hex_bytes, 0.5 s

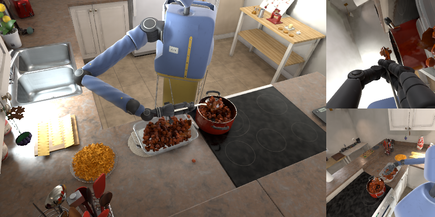R 203 914 936, 97 -10 21, 0 91 42, 0, tips 0 4 173, 15 2 177, -15 5 178. Base. Camera 1093, 3 71 70, 100 -4 0

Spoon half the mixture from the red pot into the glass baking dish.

81E7D671D8208407FFFFF800800800800800800800800800800800800
